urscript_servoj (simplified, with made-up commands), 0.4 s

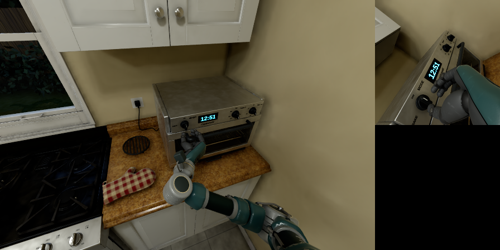R joints 28 29 -53 125 131 99 -23, 547 -132 1244, 100 10 0, 10 -100 -1, 21, tips 15 29 125, 24 65 126, 6 65 125, -10 40 66, -22 39 59. Torso joints 881. Base. Head -14 37. Camera 137 -24 1616, 77 -19 -61, -25 -97 0
servoj([0.4966, 0.5092, -0.9269, 2.1814, 2.2778, 1.7239, -0.4021])
rq_move(199)
set_thumb([0.015, 0.029, 0.125])
set_index([0.024, 0.065, 0.126])
set_middle([0.006, 0.065, 0.125])
set_ring([-0.010, 0.040, 0.066])
set_little([-0.022, 0.039, 0.059])
set_torso([0.881])
set_base([0.000, 0.000, 0.0000])
set_head([-0.2480, 0.6510])

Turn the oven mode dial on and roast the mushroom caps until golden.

servoj([0.5099, 0.5089, -0.9119, 2.1340, 2.2969, 1.6852, -0.3845])
set_thumb([0.015, 0.028, 0.125])
set_middle([0.007, 0.065, 0.125])
set_little([-0.021, 0.040, 0.059])
set_base([0.000, 0.000, 0.0001])
